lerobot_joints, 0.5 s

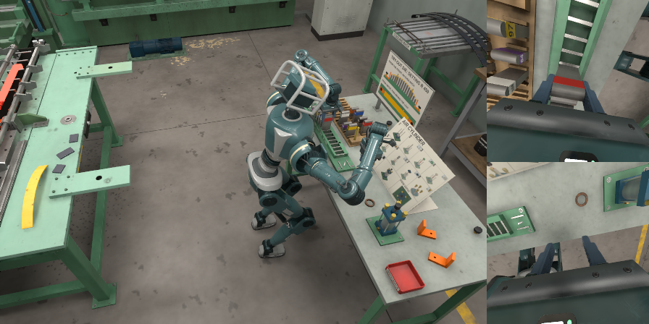R joints 154 73 -115 120 -55 113 -130, 291 -321 1091, -1 0 -100, 0 -100 0, 54. L joints 129 46 -111 129 -65 80 -14, 324 155 969, 0 0 -100, -100 0 0, 50. Torso joints 306. Base. Camera -487 -1217 2229, 14 67 -73, 98 -22 -1
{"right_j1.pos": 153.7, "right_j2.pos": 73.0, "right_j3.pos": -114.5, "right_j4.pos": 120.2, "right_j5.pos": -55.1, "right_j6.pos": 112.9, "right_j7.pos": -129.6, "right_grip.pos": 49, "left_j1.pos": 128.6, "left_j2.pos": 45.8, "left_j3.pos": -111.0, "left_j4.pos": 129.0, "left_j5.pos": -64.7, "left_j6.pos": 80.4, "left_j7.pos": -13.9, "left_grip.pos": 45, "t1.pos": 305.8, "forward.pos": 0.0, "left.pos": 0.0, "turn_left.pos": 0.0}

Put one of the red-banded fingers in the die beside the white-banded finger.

{"right_j1.pos": 153.7, "right_j2.pos": 73.1, "right_j3.pos": -114.5, "right_j4.pos": 120.3, "right_j5.pos": -55.1, "right_j6.pos": 112.9, "right_j7.pos": -129.6, "right_grip.pos": 49, "left_j1.pos": 126.5, "left_j2.pos": 45.9, "left_j3.pos": -112.3, "left_j4.pos": 130.2, "left_j5.pos": -67.8, "left_j6.pos": 78.5, "left_j7.pos": -12.8, "left_grip.pos": 36, "t1.pos": 306.0, "forward.pos": -0.1, "left.pos": 0.1, "turn_left.pos": 0.0}
